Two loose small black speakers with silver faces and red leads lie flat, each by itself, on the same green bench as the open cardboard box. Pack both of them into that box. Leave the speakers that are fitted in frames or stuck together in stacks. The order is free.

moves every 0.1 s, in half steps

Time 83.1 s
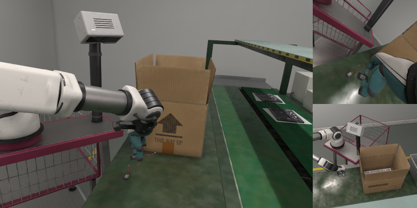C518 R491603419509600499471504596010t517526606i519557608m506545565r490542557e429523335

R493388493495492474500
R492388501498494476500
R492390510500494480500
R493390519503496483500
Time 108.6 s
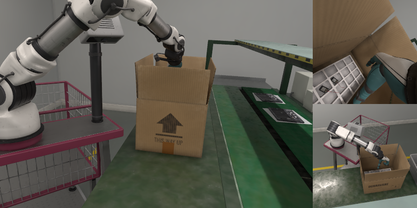C518 R527566517527596490487514598070t515489623i516604624m507544574r490540566e466480425

R516402556535494492500
R514396552531496492500
R510394547527498493500
R505392542523498494500
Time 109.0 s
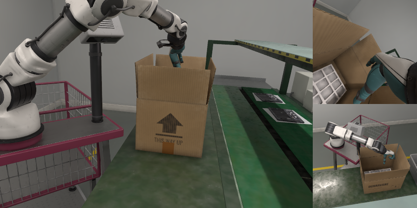C518 R530545528532594511485493599070t515489623i516604624m507544574r490540566e466481420

R505390540522500496500
R503388540518500497500
R500392536516502497500
R498402533512502498500
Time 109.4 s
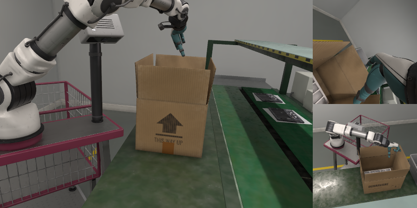C518 R531525535534591522485483597070t515489623i516604624m507544574r490540566e464479421

R497416527510502498500
R498436521508502499500
R499454514506502499500
R497474509
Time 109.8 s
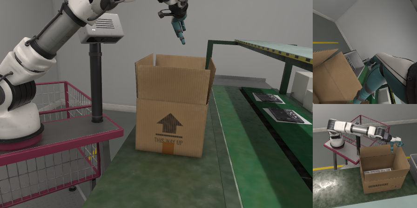C518 R531511540535590526486477596070t515489623i516604624m507544574r490540566e462477425

R499490504
hold
hold
hold
